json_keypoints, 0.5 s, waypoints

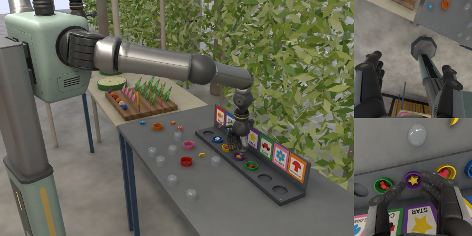R 594 -438 65, 1 3 -100, 40 92 3, 32, tips 0 -26 145, 23 24 146, 0 24 147, -23 24 147. L 300 262 460, -1 -1 -100, 1 -100 1, 126, tips 0 76 145, 23 -74 147, 0 -74 147, -23 -74 147. Base. Camera -398 -1148 780, 61 67 -43, 73 -68 -2
{"right": {"points": [592.5, -442.2, 185.1, 583.1, -462.1, 64.3, 604.0, -414.4, 66.0], "thumb": [0.0, -25.6, 144.5], "index": [23.0, 23.8, 146.4], "middle": [0.0, 24.2, 146.9], "ring": [-23.0, 24.1, 146.6]}, "left": {"points": [300.9, 262.8, 579.8, 300.7, 188.6, 460.5, 299.4, 334.7, 459.1], "thumb": [0.0, 75.7, 144.9], "index": [23.0, -74.0, 146.6], "middle": [0.0, -74.0, 146.6], "ring": [-23.0, -74.0, 146.6]}, "base": [0.0, 0.0, 0.000]}

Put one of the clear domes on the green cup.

{"right": {"points": [414.1, -396.1, 194.3, 401.3, -427.7, 73.0, 427.5, -356.0, 75.6], "thumb": [0.0, -37.7, 144.6], "index": [23.0, 36.3, 146.4], "middle": [0.0, 36.1, 146.9], "ring": [-23.0, 36.1, 146.7]}, "left": {"points": [300.4, 262.5, 579.9, 300.2, 188.3, 460.6, 298.9, 334.4, 459.2]}, "base": [-0.1, 0.2, 0.000]}
